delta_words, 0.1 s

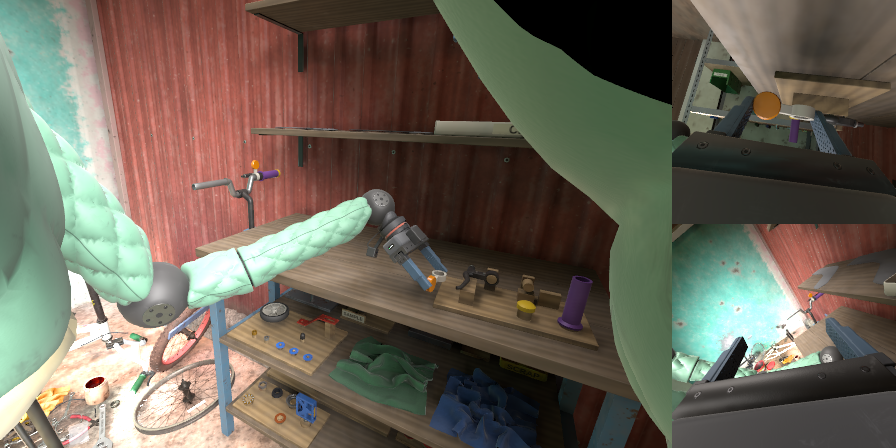R 227 -122 583, -73 7 68, 66 33 67, 110. L 231 317 654, 61 64 -47, 63 -3 77, 80. Base. Camera 1183, 1 29 96, 100 -3 0

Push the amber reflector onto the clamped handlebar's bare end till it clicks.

R right 0 tipaway 0 L left 2 up 1 away 2 tipaway 1 close 10 B500500500
